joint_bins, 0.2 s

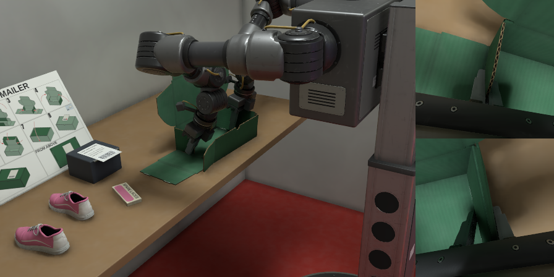R joints 93 12 -120 113 -64 -23 12, 473 -115 35, 26 0 -96, -5 -100 -1, 31. L joints 88 10 -120 109 -65 -38 7, 511 104 18, 46 0 -89, -1 -100 0, 2. Torso joints 714. Base. Camera -397 1262 730, 53 -74 -42, -82 -57 -5

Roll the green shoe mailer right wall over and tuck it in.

127 130 127 128 128 127 127 54 128 128 128 128 128 128 128 1 128 128 128 128
